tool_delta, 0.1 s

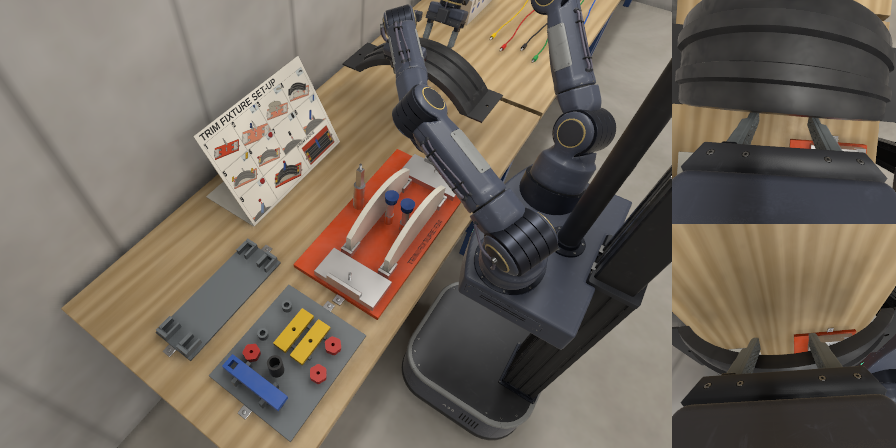R 305 824 1290, -23 91 -34, 81 -1 -58, 70. L 206 823 1157, 24 91 33, 82 0 -58, 70. Base. Camera 1046, -1 80 60, 100 1 0

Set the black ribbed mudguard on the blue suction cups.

R494500500500499500499 L504503498500501501499 B496504500
